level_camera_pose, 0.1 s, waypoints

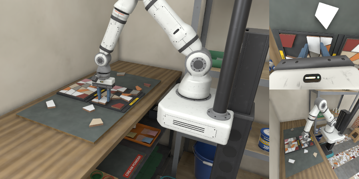R -146 531 1075, 0 100 1, -96 0 29, 41. Base. Camera 573, 1 40 92, 100 -4 0
R464633519500600501404500529041 B500500500

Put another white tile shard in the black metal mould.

R464633519501600500404500530046 B501500500
